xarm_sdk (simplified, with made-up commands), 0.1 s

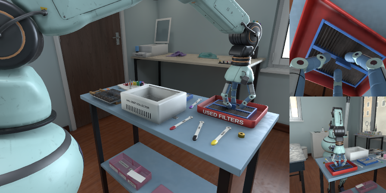R 579 -245 42, 0 0 -100, 3 100 0, 33, tips 0 -24 147, 21 12 147, -22 13 147. Base. Camera -109 -447 311, 66 67 -33, 70 -71 -4
arm.set_servo_cartesian([578.6, -244.9, 42.3, 180.0, -0.2, 178.5])
arm.set_gripper_position(200)
arm.move_thumb(0.0, -24.3, 147.0)
arm.move_index(21.5, 12.1, 147.0)
arm.move_middle(-21.7, 12.8, 146.9)
base.move(0.0, 0.0, 0.0)

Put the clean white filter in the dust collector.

arm.set_servo_cartesian([578.4, -244.2, 66.3, 180.7, 1.5, 178.5])
arm.set_gripper_position(164)
arm.move_thumb(0.0, -21.4, 146.7)
arm.move_index(18.5, 10.1, 146.0)
arm.move_middle(-18.8, 10.8, 145.9)
